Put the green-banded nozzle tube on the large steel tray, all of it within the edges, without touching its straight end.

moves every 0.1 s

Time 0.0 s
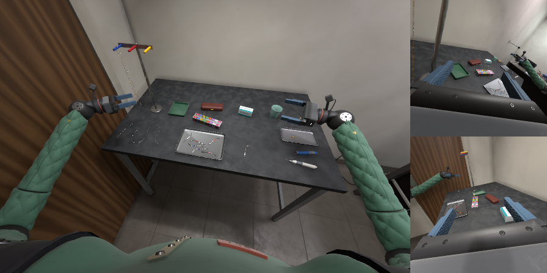C550 R591611389411507544543491590110e656647246 L413610407586507550550475417110e343642260

R500499499500500500460 L500498499
R492501501499500499460
R480504504498500497460
R466507509497500495477
R456510512496501493500 L500499499
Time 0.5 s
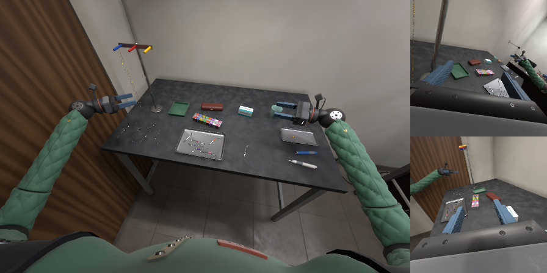C549 R582614392411513544543492590066e656646249 L413610407586507550550475417110e343641260

R450511513495501493500
R448512513494501492500
R448513513494501492500e492497537
R449514513494501491500e487500539
R449514513494500492500
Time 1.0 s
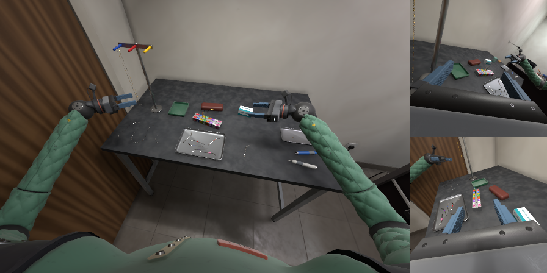C550 R555621399415530543543495590066e654644265 L413610407586507550550475417110e343641260

R449513514494500492500
R450514514495501492500
R449515514495501491500
R452517514494501491500
R452517515494501492500
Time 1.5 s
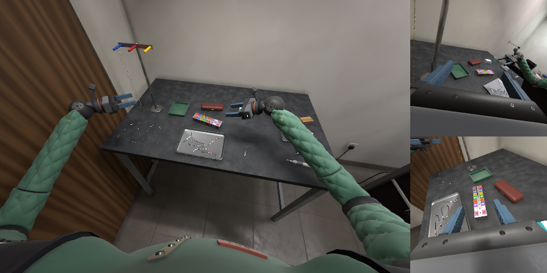C550 R529630407420546540544498590066e643645285 L413610407586507550550475417110e343641260

R454518514494501492500e463506537
R460517513495501493500
R468515511497500495500
R479512508498500497500
R489507504
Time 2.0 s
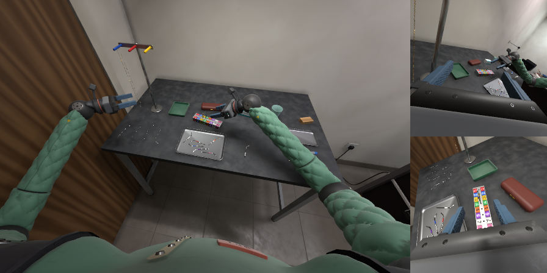C550 R512638413425555536544500590066e629647298 L413610406586507550550475417110e343641259

R496502501 L502498498
hold
hold
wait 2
L501498499
R502497498
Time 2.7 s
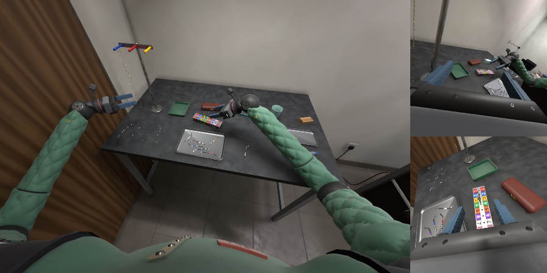C550 R512639413425555537544500590066e628647299 L413610406586507550550475417110e343641259

L501498499
hold
hold
R492502504500500500460
R483506508500500500460
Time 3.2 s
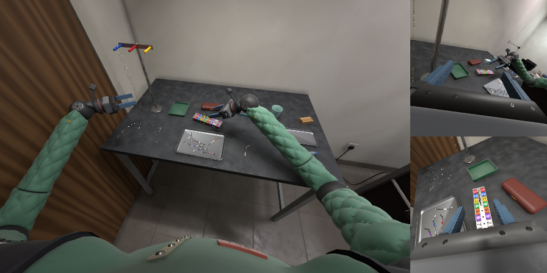C550 R509639414425555537544500590054e627647300 L413610407586507550550475417110e343641260

R481509509500500500460
R485509507500500500475
R492506504
R496502501
R499500500
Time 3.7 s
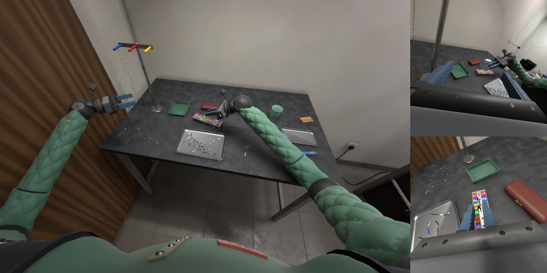C550 R504643417425556536544500590018e621649303 L413610406586507550550475417110e343641259

hold
hold
R501498499501500500482
hold
R501499498500500500500
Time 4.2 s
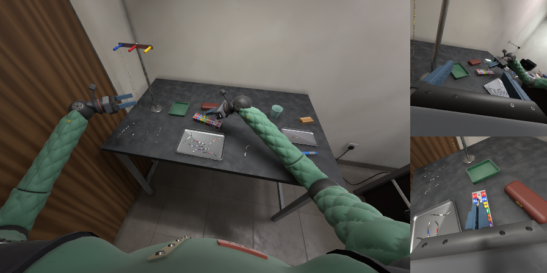C550 R504643417425555537544500590003e621649303 L413610406586507550550475417110e343641259

hold
R501498499
R501493499
R501486499
R501478499
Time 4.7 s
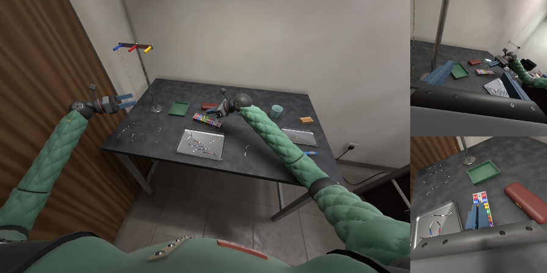C550 R504640417425556537544500590003e621648303 L413610406586507550550475417110e343641259

R501473499
R502474498
R503478497
R503488498
hold
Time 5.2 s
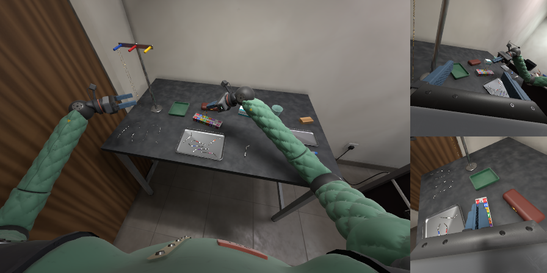C550 R505630417425556537544500590003e623645307 L413610406586507550550475417110e343641259

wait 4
R500498498
hold
hold
hold
R501499499513491494500
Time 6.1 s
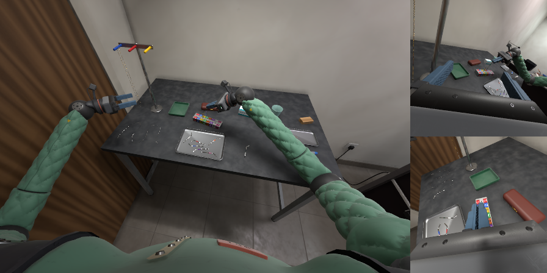C550 R504630416425556537544500590003e623645307 L413610406586507550550475417110e343641259

R501499499526481487500e508489507
R502498499536473482500
R501498499540469480500
R501498499543468479500
R501499499543468479500
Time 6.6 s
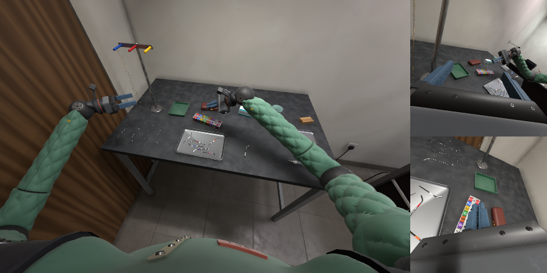C550 R504630416426556537494440580003e631636310 L413610406586507550550475417110e343641259

R502498499544467479500
R502498499543467479500
R501498499544466478500
R501498499544467478500
R501498499544467479500
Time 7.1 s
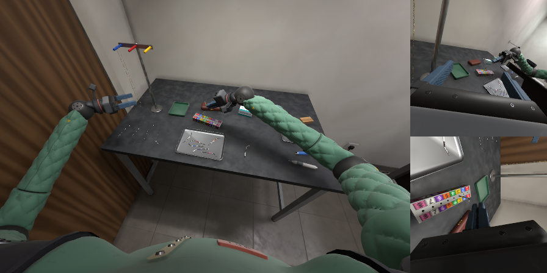C550 R504630416426556537440420499003e639624315 L413610406586507550550475417110e343641259

R501499496541468480500e507485507
R500503483528476483500
R499509469514484486500
R500512461507489487500
R499514460505489487500
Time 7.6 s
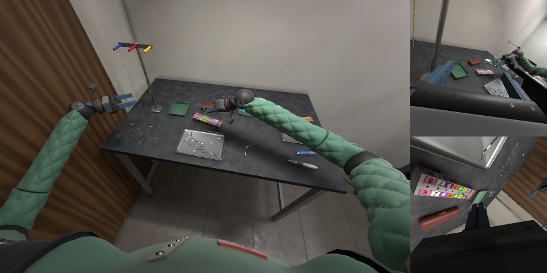C550 R504634406429562533432452444003e644618314 L413610406586507550550475417110e343641259

R499515462505489487500
R500517465505489487500
R500519467505489487500
R500519471505489487500
R501521475506489487500
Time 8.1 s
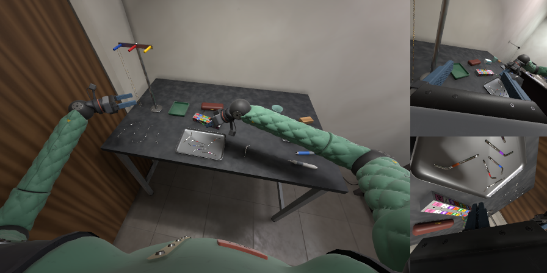C550 R503643389439574527436474427003e647615314 L413610406586507550550475417110e343641259

R502524479506489487500
R502526484505490488500
R501526489504492490500
R501522494502495494500
R501515498
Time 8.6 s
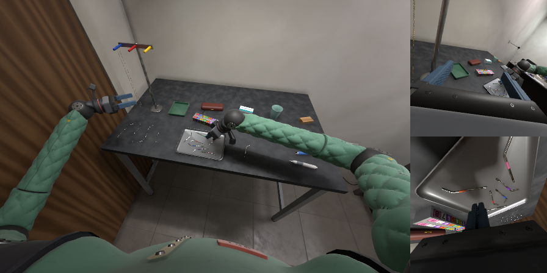C550 R504656382449583525445491417003e646615315 L413610406586507550550475417110e343641259

R501509499
R501504499
R501501499
hold
hold
hold
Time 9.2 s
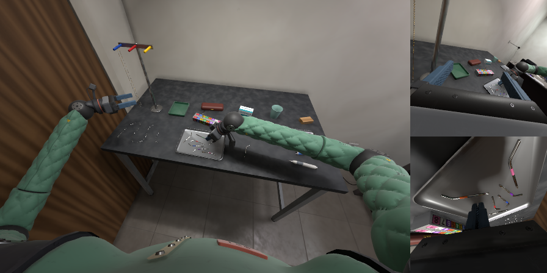C550 R504659382449583524445491417003e646616315 L413610406586507550550475417110e343641259

R501498499500500500513
hold
hold
R500499499
R501495499
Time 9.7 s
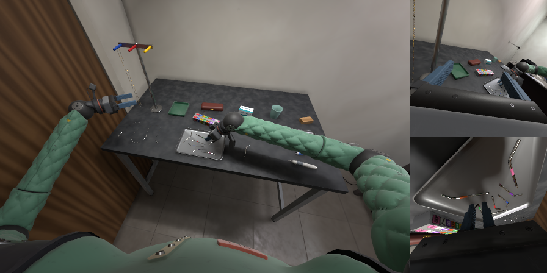C550 R504659382449583524445491417016e646615315 L413610406586507550550475417110e343641259

R503486498
R507472497
R510458495
R511450493500500500540
R511449493500500500540
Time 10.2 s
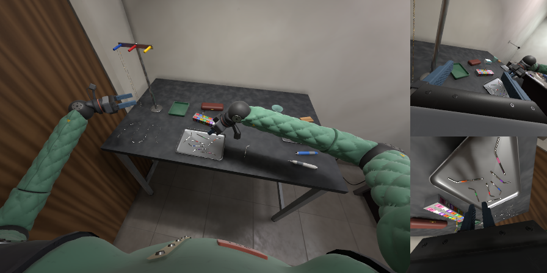C550 R508641381450583525445491417024e650608316 L413610406586507550550475417110e343641259

R510455495500500500540
R508465496500500500540
R505478497500500500540
R502489498500500500540
R501497498500500500540
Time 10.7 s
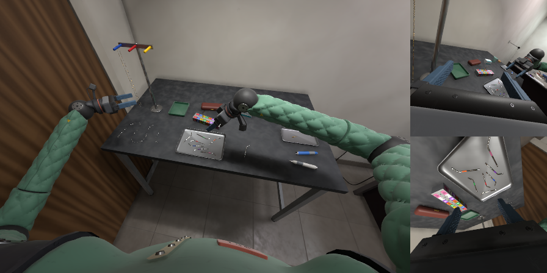C550 R510629379450583525445491417094e653601317 L413610406586507550550475417110e343641260

R501499499500500500527
R501499499
hold
hold
hold
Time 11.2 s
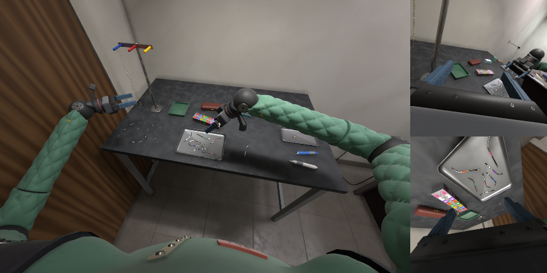C550 R510629379450583525445491417110e653601317 L413610406586507550550475417110e343641259

hold
hold
hold
hold
hold
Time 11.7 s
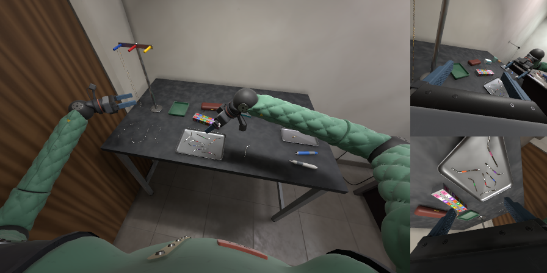C550 R510629379450583525445491417110e653601317 L413610406586507550550475417110e343641259

done
